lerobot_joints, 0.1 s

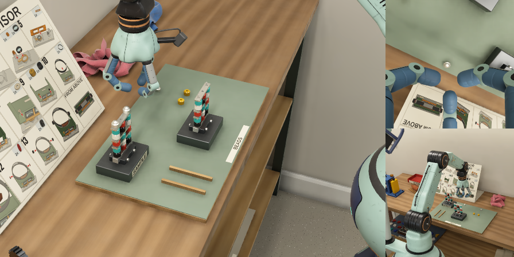R joints -4 34 86 -1 54 -85, 548 33 106, -1 -1 -100, 2 100 -1, 22, tips 0 -21 132, 16 9 132, -16 9 132. Torso joints 288. Base. Camera 112 955 815, 25 -74 -62, -94 -35 4
{"j1.pos": -3.5, "j2.pos": 33.9, "j3.pos": 85.7, "j4.pos": -0.9, "j5.pos": 54.2, "j6.pos": -84.8, "grip.pos": 16, "thumb_x.pos": 0.0, "thumb_y.pos": -20.6, "thumb_z.pos": 132.1, "index_x.pos": 16.0, "index_y.pos": 9.4, "index_z.pos": 131.8, "middle_x.pos": -15.8, "middle_y.pos": 9.4, "middle_z.pos": 131.8, "t1.pos": 288.5, "forward.pos": 0.0, "left.pos": 0.0, "turn_left.pos": 0.0}

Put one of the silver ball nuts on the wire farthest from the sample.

{"j1.pos": -3.8, "j2.pos": 36.5, "j3.pos": 83.8, "j4.pos": -0.8, "j5.pos": 53.1, "j6.pos": -92.7, "grip.pos": 18, "thumb_x.pos": 0.0, "thumb_y.pos": -20.3, "thumb_z.pos": 132.4, "index_x.pos": 17.8, "index_y.pos": 9.6, "index_z.pos": 132.8, "middle_x.pos": -17.6, "middle_y.pos": 9.5, "middle_z.pos": 132.7, "t1.pos": 288.5, "forward.pos": -0.1, "left.pos": 0.0, "turn_left.pos": 0.0}
